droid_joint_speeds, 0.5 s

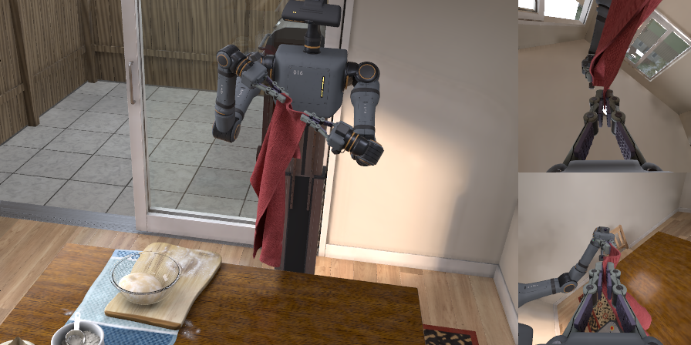R joints 49 12 117 75 -103 -166, 498 -61 746, 34 85 -41, 78 -49 -39, 4. L joints 43 3 74 116 -93 -27, 550 27 702, -22 -92 34, 77 -37 -51, 2. Torso joints 934. Camera 2259 110 1376, -88 -12 -46, -15 99 4

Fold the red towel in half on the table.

[0.00, 0.00, 0.00, 0.00, 0.00, 0.00, 1.00, 0.06, 0.16, 0.36, -0.28, 0.09, -0.16, 1.00, 0.000]
